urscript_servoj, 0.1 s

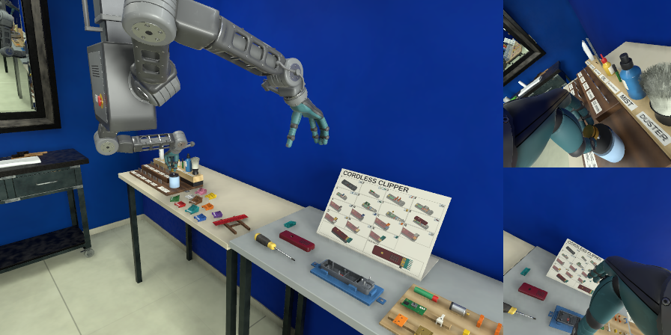R joints 38 126 -49 124 106 -34 8, 392 -509 1339, 0 0 -100, 100 0 0, 96, tips 15 -12 123, 21 106 124, 4 106 125, -13 107 122. L joints -18 23 4 110 -15 -100 100, 323 472 986, -1 2 -100, 17 -99 -2, 20, tips 15 -29 124, 24 -65 125, 6 -63 124, -10 -43 56. Torso joints 618. Base. Camera -246 -1175 1534, 53 79 -30, 83 -55 3
servoj([0.6571, 2.2000, -0.8589, 2.1619, 1.8485, -0.5912, 0.1432]) # right
rq_move(0) # right
set_thumb([0.015, -0.012, 0.123]) # right
set_index([0.021, 0.106, 0.124]) # right
set_middle([0.004, 0.106, 0.125]) # right
set_ring([-0.013, 0.107, 0.122]) # right
servoj([-0.3225, 0.3982, 0.0688, 1.9195, -0.2550, -1.7418, 1.7452]) # left
rq_move(203) # left
set_thumb([0.015, -0.029, 0.124]) # left
set_index([0.024, -0.065, 0.125]) # left
set_middle([0.006, -0.063, 0.124]) # left
set_ring([-0.010, -0.043, 0.056]) # left
set_torso([0.618])
set_base([0.000, 0.000, 0.0000])

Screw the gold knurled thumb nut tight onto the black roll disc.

servoj([0.6563, 2.1999, -0.8581, 2.1620, 1.8479, -0.5913, 0.1441]) # right
servoj([-0.3195, 0.3988, 0.0627, 1.9097, -0.2634, -1.7416, 1.7472]) # left
rq_move(242) # left
set_thumb([0.016, -0.037, 0.122]) # left
set_index([0.023, -0.060, 0.124]) # left
set_middle([0.006, -0.060, 0.123]) # left
set_ring([-0.010, -0.042, 0.056]) # left
set_base([0.000, 0.000, -0.0003])
